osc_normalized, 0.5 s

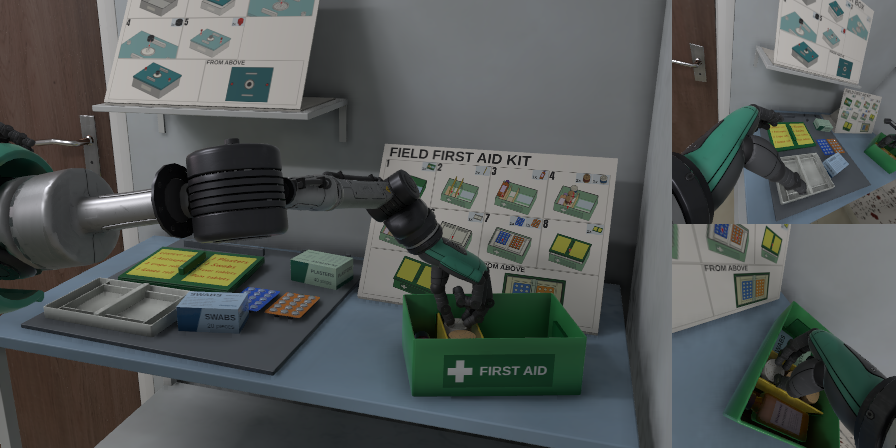R 363 -737 67, 1 -1 -100, 16 -99 1, 11, tips 14 34 124, 24 60 125, 6 60 126, -10 40 66, -21 39 60. L 438 34 289, -10 -83 -55, -98 17 -7, 96, tips 15 12 123, 21 -106 124, 4 -106 125, -13 -107 122, -28 -104 102. Base. Camera -598 -711 507, 94 16 -29, 16 -99 -1

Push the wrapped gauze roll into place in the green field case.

[0.017, 0.001, -0.002, 0.000, 0.000, 0.000, 0.75, 0.008, -0.007, -0.004, 0.000, 0.000, 0.000, 0.000, 0.000, 0.000, 0.000, 0.000, 0.000, 0.000, 0.000, 0.000, 0.000, 0.000, 0.000, 0.000, 0.000, 0.000, -1.00, 0.000, 0.000, 0.000, 0.000, 0.000, 0.000, 0.000, 0.000, 0.000, 0.000, 0.000, 0.000, 0.000, 0.000, 0.000, 0.000, 0.000, 0.000]
